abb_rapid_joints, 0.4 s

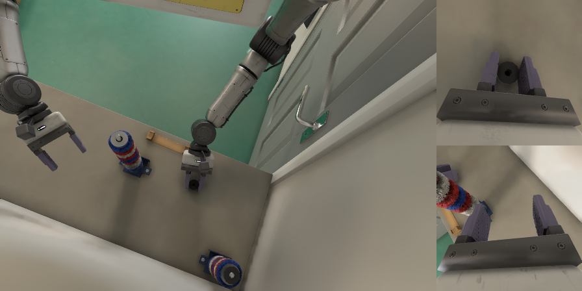R joints -36 37 -6 119 69 -28 128, 285 -255 180, 60 59 -55, 70 -71 0, 67. L joints -24 2 -30 87 102 28 82, 287 72 24, 84 -3 -55, -4 -100 0, 32. Torso joints 562. Base. Camera 459 55 841, -36 9 -93, -9 99 13
T_ROB_R: MoveAbsJ [-35.8,37.5,-5.7,119.1,69.4,-28.2,128.0], vmax, fine, tool0;
T_ROB_R: g_MoveTo 66.6;
T_ROB_L: MoveAbsJ [-24.4,2.5,-29.6,86.5,102.0,27.6,82.4], vmax, fine, tool0;
T_ROB_L: g_MoveTo 31.7;
Set_torso [561.7];
Set_base [0.0,0.0,0.0];

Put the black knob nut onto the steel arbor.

T_ROB_L: MoveAbsJ [-26.8,3.5,-30.7,94.6,111.3,29.1,70.8], vmax, fine, tool0;
T_ROB_L: g_MoveTo 29.0;
Set_base [0.1,0.0,0.0];
